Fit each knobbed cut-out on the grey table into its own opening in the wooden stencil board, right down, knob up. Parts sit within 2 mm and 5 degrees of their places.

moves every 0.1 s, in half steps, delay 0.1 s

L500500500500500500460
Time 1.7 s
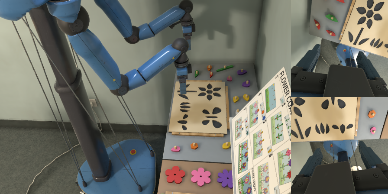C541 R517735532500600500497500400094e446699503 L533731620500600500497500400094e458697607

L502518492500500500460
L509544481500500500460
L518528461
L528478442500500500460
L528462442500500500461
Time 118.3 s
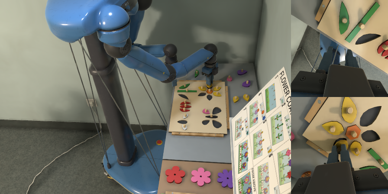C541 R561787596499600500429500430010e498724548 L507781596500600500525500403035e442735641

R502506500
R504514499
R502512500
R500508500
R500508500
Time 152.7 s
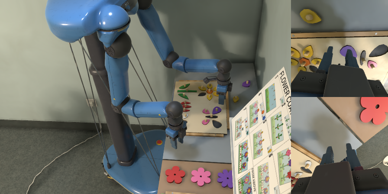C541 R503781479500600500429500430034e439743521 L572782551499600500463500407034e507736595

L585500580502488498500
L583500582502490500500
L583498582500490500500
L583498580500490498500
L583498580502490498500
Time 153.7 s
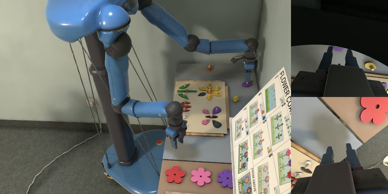C541 R503781479500600500429500430034e439743521 L616784594499600500482499402034e537720607

hold
hold
hold
L500500500
L500508500502500500496
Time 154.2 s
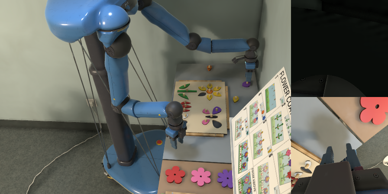C541 R503781479500600500429500430034e439743521 L617785595500600500482500402034e539718608

L500522500
L500530498500500500488
L500530500
L500520500
L500508500
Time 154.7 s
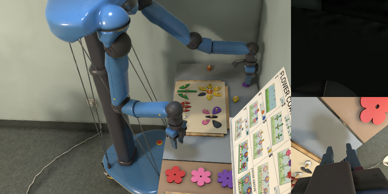C541 R503781479500600500429500430034e439743521 L617792595500600500482500402022e540717608

hold
hold
L500500500500500500478
hold
hold
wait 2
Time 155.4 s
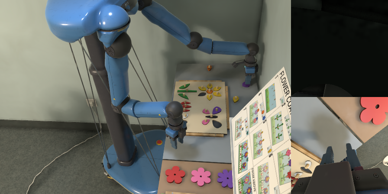C541 R503781479500600500429500430034e439743521 L617792595500600500482500402011e540717607

L498500500
hold
hold
L500478500
L498454498500498500500
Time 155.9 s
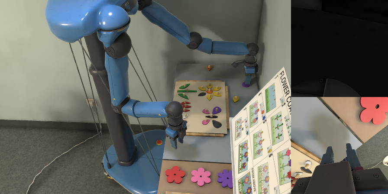C541 R503781479500600500429500430034e439743521 L617792595500600500482500402010e540717607

L488448485500492500500
L474454467500486500500
L454472441500476500500
L437490419500466500500
L432500412500462502500
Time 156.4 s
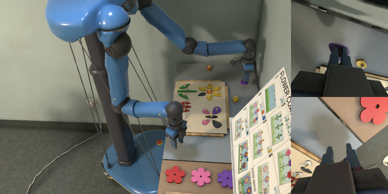C541 R503781479500600500429500430034e439743521 L610781585501600500497500400010e533723605

L432500412500462502500
L432500414498462500500
L432502414498462500500
L430500414500462502500
L430500414500462500500
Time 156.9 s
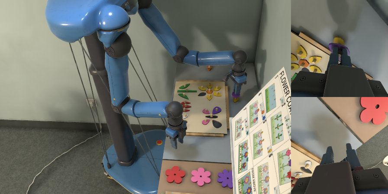C541 R503781479500600500429500430034e439743521 L591781561500600500534500406010e520730597

L432500412498462500500
L432500412498462500500
L432500414500462500500
L432500414500462502500
L432498414498460502500
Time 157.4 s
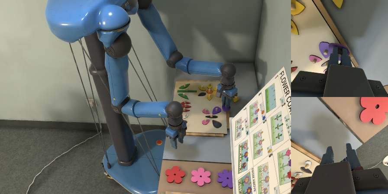C541 R503781479500600500429500430034e439743521 L572781537500600501565500424010e512732589

L435500418498462500500
L449506436500472500500
L466514456500482500500
L485524478498490500500
L497530494
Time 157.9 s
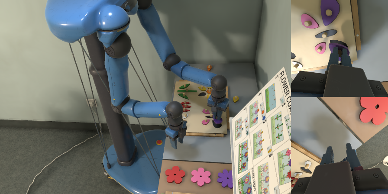C541 R503781479500600500429500430034e439743521 L558783519500600501583500444010e507730580

L500520502
L500506502
hold
hold
L500506500
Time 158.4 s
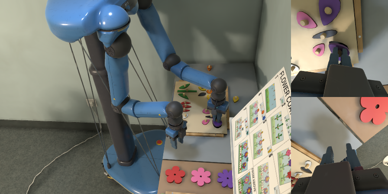C541 R503781479500600500429500430034e439743521 L558787519500600500584500445010e507730580

L500512500
L500512500
L500508500
L498508500
L498510500
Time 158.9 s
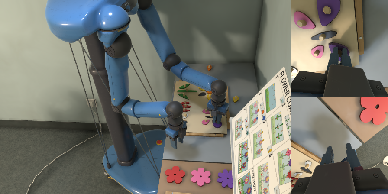C541 R503781479500600500429500430034e439743521 L558790519500600500583500445010e507730580

L500508500
hold
hold
hold
L500500500500500500510
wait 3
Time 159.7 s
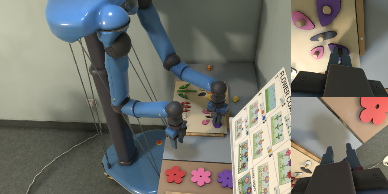C541 R503781479500600500429500430034e439743521 L558791519500600500583500445010e507730580

hold
hold
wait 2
L500478500
L502458504500502498514
L512458517500504500500
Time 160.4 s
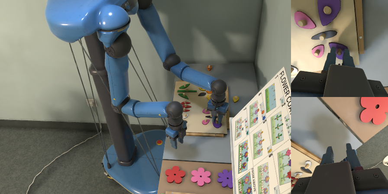C541 R503781479500600500429500430034e439743521 L558788519500600500583500445020e507730580

L524468531500508500500
L543482553500514500500
L558496575500518500500
L563500583500518500500
L565500582502520500500
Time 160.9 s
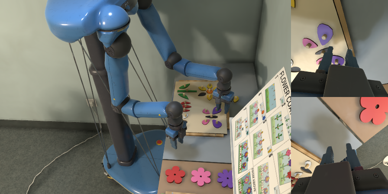C541 R503781479500600500429500430034e439743521 L569782533500600499576500435034e510732586

L565500582502520500500
L565500580500520500500
L565502580500520500500
L561506579502518500500
L546514563502514500500
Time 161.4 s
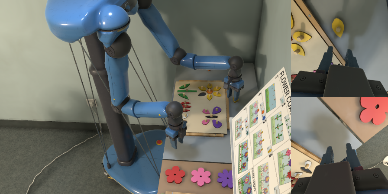C541 R503781479500600500429500430034e439743521 L587782556500600500562500422034e517731594

L531516540500510498500
L516510518
hold
hold
L498500500
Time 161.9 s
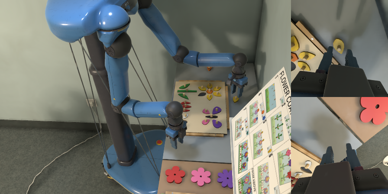C541 R503781479500600500429500430034e439743521 L593785563500600500557500418034e520730597

L498502500500500500496
L500514500
L500528500500500500488
L498532500
L500526500
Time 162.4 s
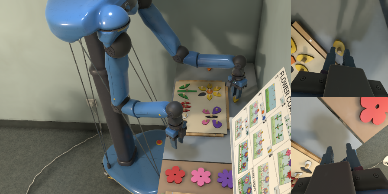C541 R503781479500600500429500430034e439743521 L593789563500600500557500418022e520730597

L500514500
L500504500
hold
L498500500500500500478
hold
hold
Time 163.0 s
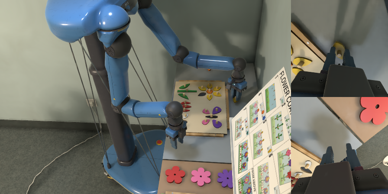C541 R503781479500600500429500430034e439743521 L593792563500600500557500418022e520730597

hold
hold
hold
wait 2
L500476500
L498454500
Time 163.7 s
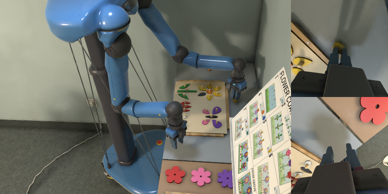C541 R503781479500600500429500430034e439743521 L593792563500600500557500418010e520730597

L481450507500508500500
L458456516500520502500
L429472525502534502500
L404490535502544500500
L392500538500548500500
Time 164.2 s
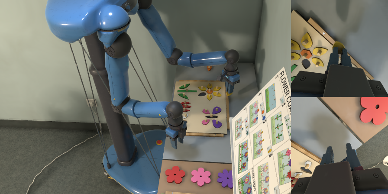C541 R503781479500600500429500430034e439743521 L581781567501600500540500409010e512735600

L390502538500550502500
L392502538500550502500
L398504537500548502500
L419508531502538502500
L444516519502526502500
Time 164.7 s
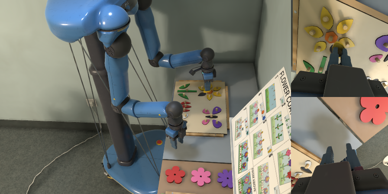C541 R503781479500600500429500430034e439743521 L552781578501600500496500400010e486744613

L473526510500514502500
L492532503
L498522500
hold
L500500500
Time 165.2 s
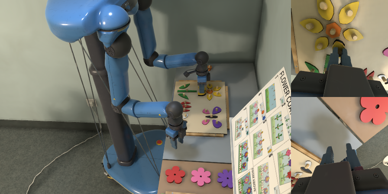C541 R503781479500600500429500430034e439743521 L547787579500600500487500401010e478745616

hold
hold
L502506500
L502512500
L502512500
L500508500
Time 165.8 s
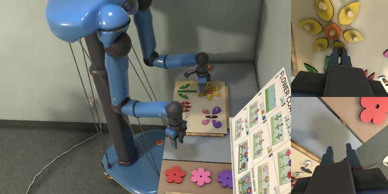C541 R503781479500600500429500430034e439743521 L547789579500600500487500401010e478745617

L498508500
L498510500
L500506500
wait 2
L500500500500500500510
hold
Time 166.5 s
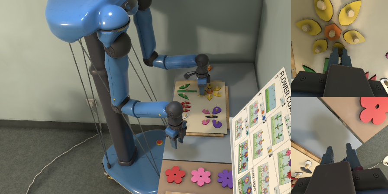C541 R503781479500600500429500430034e439743521 L547791579500600500487500401010e478745617

hold
hold
L500500500
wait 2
L500478500
L500456502500500500514
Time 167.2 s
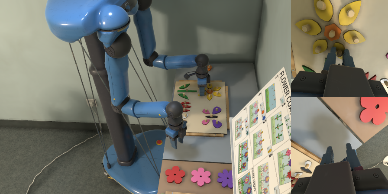C541 R503781479500600500429500430034e439743521 L547791579500600500487500401020e478745617

L506456517
L513468539
L523484568500502500500
L530496589
L533500599502502500500
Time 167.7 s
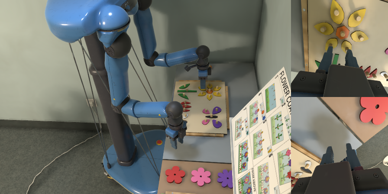C541 R503781479500600500429500430034e439743521 L550782588500600500487500401034e479745617

L533500601502502500500
L533500601
L533500601502502500500
L535500600
L535500600502502500500
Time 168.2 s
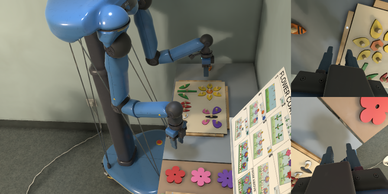C541 R503781479500600500429500430034e439743521 L559782616500600500485499401034e483744618

L535504600
L533508597502502500500
L526512575
L517516550502502500500
L509512525
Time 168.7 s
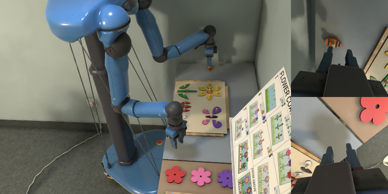C541 R503781479500600500429500430034e439743521 L568784641500600500483500401034e493743622

L503504508
hold
hold
L500514500500500500496
L500530500500500500488
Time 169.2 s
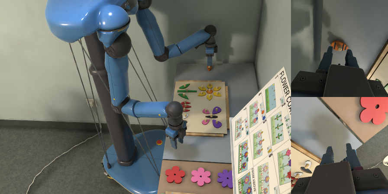C541 R503781479500600500429500430034e439743521 L569785645500600500483500402034e494743623

L498532498
L498526498
L500516500
hold
hold
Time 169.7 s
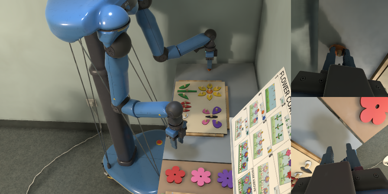C541 R503781479500600500429500430034e439743521 L569792644500600500483500402022e493743623

L500498500500500498478
hold
L498500500500500500500
hold
L500500500
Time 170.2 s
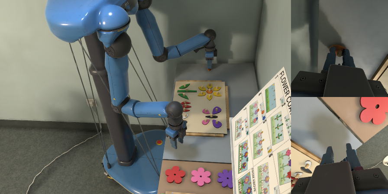C541 R503781479500600500429500430034e439743521 L569792644500600500483500402014e493743623

hold
hold
hold
L500478500
L498456496
L491448481500508500500
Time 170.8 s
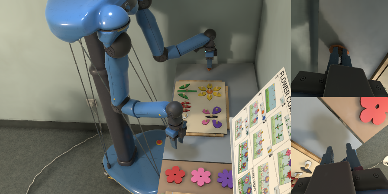C541 R503781479500600500429500430034e439743521 L569790644500600500483500402010e493743623

L481454460500516500500
L467472430500526500500
L455490403498536502500
L448500394498540502500
L448502394498542500500
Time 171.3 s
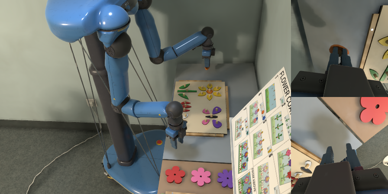C541 R503781479500600500429500430034e439743521 L562781629500600501464501407010e486744619

L448500394498542500500
L448500392498540500500
L450502392498540500500
L450502394498542500500
L448500394498540502500
